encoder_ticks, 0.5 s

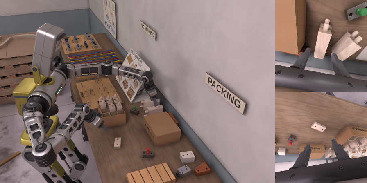R joints 81 61 -74 137 -100 69 -156, 371 -116 192, 33 43 -84, -79 61 0, 58. L joints 87 25 -86 49 -105 80 -131, 648 254 126, 24 11 -97, -41 91 0, 58. Torso joints 409. Base. Camera 670 -1253 1136, -7 85 -53, 100 9 0
2965,2747,1210,3602,908,2828,273,58,3035,2333,1072,2605,849,2960,556,58,409,0,0,2048

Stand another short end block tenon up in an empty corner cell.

2965,2747,1210,3602,908,2828,273,58,2990,2311,1063,2556,837,2901,546,58,409,0,0,2048
